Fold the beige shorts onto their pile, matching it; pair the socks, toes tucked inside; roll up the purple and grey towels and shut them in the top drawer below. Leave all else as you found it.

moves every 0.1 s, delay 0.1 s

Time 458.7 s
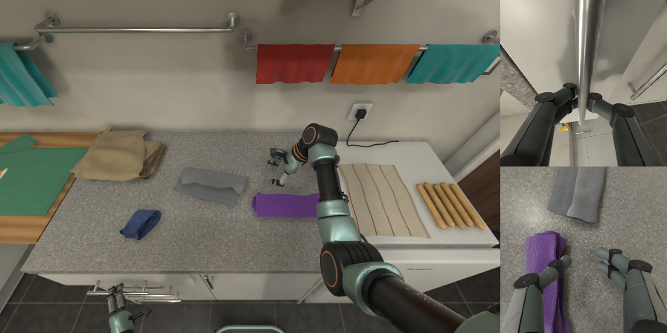C549 R522654375454588515499482598034t500474645i512525647m488526647e553616288 L393708294450514585499599484000t500501642i512500643m488495643e432626215 E500550

L501498490499500499500m500516492
L501498493
Lt500477484
hold
hold
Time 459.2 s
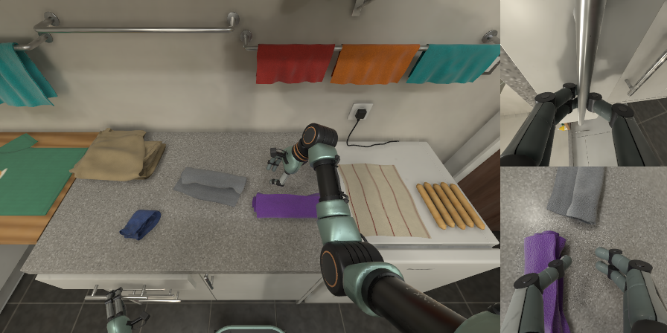C549 R522654375454588515499482598034t500474645i512525647m488526647e553616288 L393708292450515585500598483000t500501642i512500643m488496644e432625213 E500550

L501498493499499500500
L501498489497500500500
L501499483496500500500
L501499479495500500500
L501498478494500500500
L501498478494500500500m500516491
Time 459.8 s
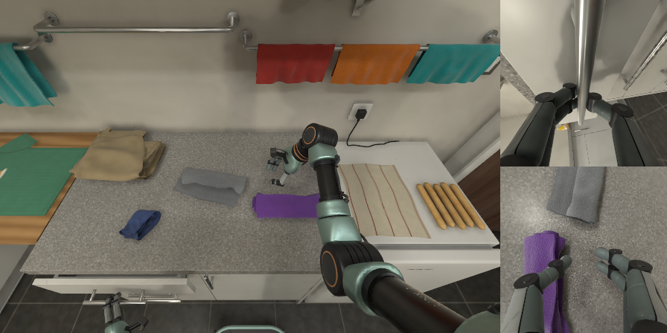C549 R522654375454588515499482598034t500474645i512525647m488526647e553616287 L393708286450520584500597477000t500501642i512500643m488496644e431622206 E500550

L501498479495500500500
L501498479495500501500
L501498479494499501500
L501498478494499500500
L501498478494500500500
